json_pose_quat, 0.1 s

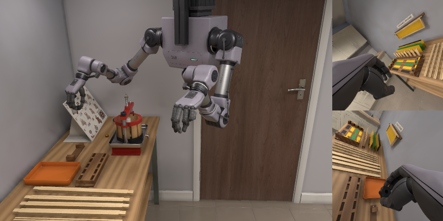R 469 -394 340, -1 -1 -100, 100 8 -1, 28, tips 14 25 124, 22 68 126, 5 67 125, -12 43 56, -28 40 50. L 509 288 410, 29 6 -95, -96 0 -29, 22, tips 15 -28 124, 22 -66 126, 5 -65 125, -11 -40 66, -27 -37 60. Base. Camera 1216 810 815, -72 -60 -36, -63 78 -3
{"right": {"position": [0.469, -0.394, 0.340], "rotation": [0.000, -0.680, -0.733, 0.006], "gripper": 0.028, "thumb": [0.014, 0.025, 0.124], "index": [0.022, 0.068, 0.126], "middle": [0.005, 0.067, 0.125], "ring": [-0.012, 0.043, 0.056], "little": [-0.028, 0.040, 0.050]}, "left": {"position": [0.509, 0.288, 0.410], "rotation": [0.128, -0.701, 0.697, -0.082], "gripper": 0.022, "thumb": [0.015, -0.028, 0.124], "index": [0.022, -0.066, 0.126], "middle": [0.005, -0.065, 0.125], "ring": [-0.011, -0.040, 0.066], "little": [-0.027, -0.037, 0.060]}, "base": [0.000, 0.000, 0.000]}

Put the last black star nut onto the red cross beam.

{"right": {"gripper": 0.013, "thumb": [0.015, 0.035, 0.122], "index": [0.021, 0.063, 0.125], "middle": [0.005, 0.062, 0.124], "little": [-0.027, 0.040, 0.051]}, "left": {"position": [0.508, 0.288, 0.410]}, "base": [-0.045, 0.022, -0.095]}
